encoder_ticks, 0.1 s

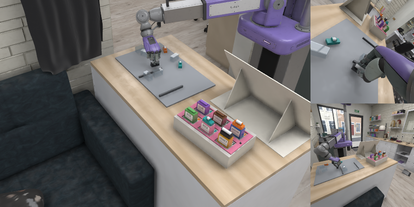R joints 28 83 177 35 -96 -110, 629 -194 932, 0 0 -100, 14 99 0, 7, tips 15 36 121, 23 59 122, 7 58 122, -8 29 68, -17 30 59. Torso joints 709. Base. Camera 1453 959 1869, -44 -61 -65, -82 58 1
2366,2997,177,2443,952,794,7,15,36,121,23,59,122,7,58,122,-8,29,68,-17,30,59,709,0,0,2048

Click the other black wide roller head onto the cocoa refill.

2342,3030,162,2460,972,886,0,16,47,117,23,54,121,6,53,120,-8,28,65,-16,30,59,709,0,0,2048
